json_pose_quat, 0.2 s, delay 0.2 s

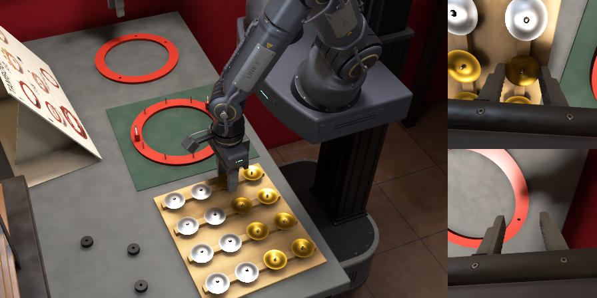R 430 -402 911, 0 0 -100, 21 -98 0, 44. L 355 253 834, 0 0 -100, 5 -100 0, 43. Camera 681 1041 1766, -27 -66 -70, -93 37 0
{"right": {"position": [0.430, -0.402, 0.911], "rotation": [0.001, 0.994, 0.107, 0.001], "gripper": 0.044}, "left": {"position": [0.355, 0.253, 0.834], "rotation": [0.000, -1.000, -0.026, -0.002], "gripper": 0.043}}

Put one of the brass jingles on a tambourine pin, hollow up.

{"left": {"position": [0.354, 0.241, 0.870], "rotation": [0.001, -1.000, -0.021, -0.001], "gripper": 0.040}}
